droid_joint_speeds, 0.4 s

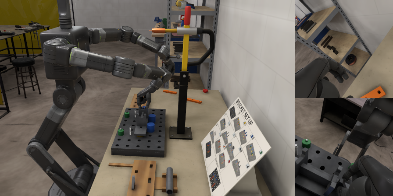R joints 80 7 -105 59 113 -102 -122, 414 -77 69, 0 -23 -97, -100 2 -1, 0, tips 15 38 124, 16 57 125, 7 45 63, -10 43 56, -22 42 51. L joints 88 48 -110 70 56 -73 101, 573 471 103, 0 2 -100, -38 -92 -2, 36, tips 15 -21 124, 24 -72 126, 6 -72 125, -10 -40 66, -21 -39 60. Torso joints 375. Base. Camera 519 -1345 670, -6 92 -39, 100 7 0

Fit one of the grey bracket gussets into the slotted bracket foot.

[-0.01, 0.03, 0.00, 0.04, 0.00, 0.02, 0.03, 1.00, 0.000, 0.000, 0.000, 0.000, 0.000, 0.000, 0.000, 0.000, 0.000, 0.000, 0.000, 0.000, 0.000, 0.000, 0.000, 0.00, 0.00, 0.00, 0.00, 0.00, 0.00, 0.00, 0.63, 0.000, 0.000, 0.000, 0.000, 0.000, 0.000, 0.000, 0.000, 0.000, 0.000, 0.000, 0.000, 0.000, 0.000, 0.000, 0.000, 0.000, 0.000, 0.000]
